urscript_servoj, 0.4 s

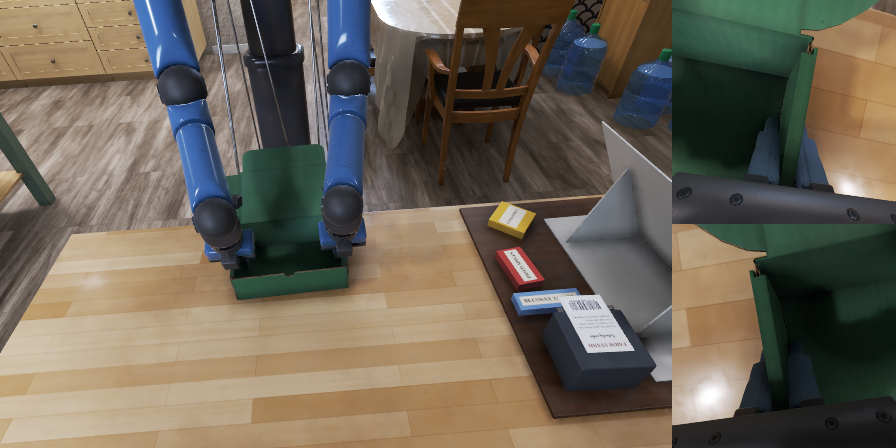R joints -17 28 46 4 -96 14, 467 -77 21, -37 -4 -93, -6 100 -2, 14. L joints -7 20 58 3 -101 10, 452 158 22, -38 -1 -92, -6 100 1, 14. Torso joints 786. Base. Camera 1108 142 705, -74 1 -67, 5 100 -4
servoj([-0.3003, 0.4857, 0.8107, 0.0768, -1.6808, 0.2387]) # right
rq_move(217) # right
servoj([-0.1188, 0.3552, 1.0205, 0.0571, -1.7673, 0.1801]) # left
rq_move(217) # left
set_torso([0.786])
set_base([0.000, 0.000, 0.0000])

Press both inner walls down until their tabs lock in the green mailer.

servoj([-0.2945, 0.4707, 0.8528, 0.0945, -1.7467, 0.2323]) # right
rq_move(136) # right
servoj([-0.1132, 0.3413, 1.0601, 0.0757, -1.8262, 0.1740]) # left
rq_move(136) # left
set_torso([0.785])
set_base([0.000, 0.000, 0.0003])
